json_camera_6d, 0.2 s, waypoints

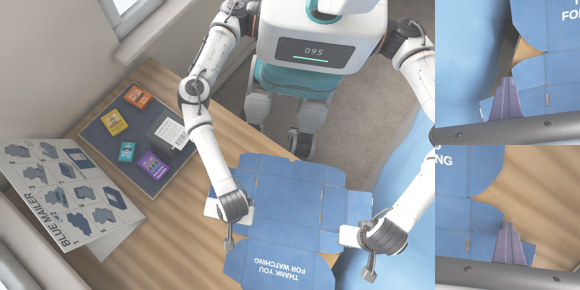R 25 229 873, -4 35 94, -98 -20 3, 0. L 396 294 828, 13 38 92, -97 -15 19, 0. Base. Camera 932, -5 -36 -93
{"right": {"position": [0.025, 0.229, 0.873], "rotation": [-0.204, 0.915, -0.348, -0.978, -0.205, 0.033], "gripper": 0.000}, "left": {"position": [0.396, 0.294, 0.828], "rotation": [-0.207, 0.913, -0.351, -0.970, -0.145, 0.195], "gripper": 0.000}, "base": [0.000, 0.000, 0.000]}

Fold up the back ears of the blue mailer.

{"right": {"position": [0.020, 0.236, 0.893], "rotation": [-0.204, 0.914, -0.350, -0.978, -0.176, 0.108], "gripper": 0.000}, "left": {"position": [0.402, 0.304, 0.846], "rotation": [-0.207, 0.915, -0.347, -0.977, -0.172, 0.129], "gripper": 0.000}, "base": [0.000, 0.000, 0.000]}
